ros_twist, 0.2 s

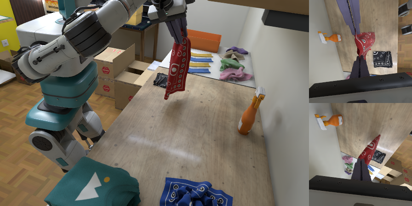R 514 30 1211, 40 45 -80, -92 20 -35, 3. L 537 132 1207, 34 -7 -94, -92 20 -35, 2. Base. Camera 493 -790 1466, -5 81 -58, 99 12 9

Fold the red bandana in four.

right_twist: {linear: {x: 0.000, y: 0.001, z: -0.006}, angular: {x: 0.00, y: 0.00, z: 0.00}}
right_gripper: {position: 0.001}
left_twist: {linear: {x: 0.000, y: 0.000, z: -0.005}, angular: {x: 0.00, y: 0.00, z: 0.00}}
left_gripper: {position: 0.000}
cmd_vel: {linear: {x: 0.000, y: 0.000}, angular: {z: 0.00}}
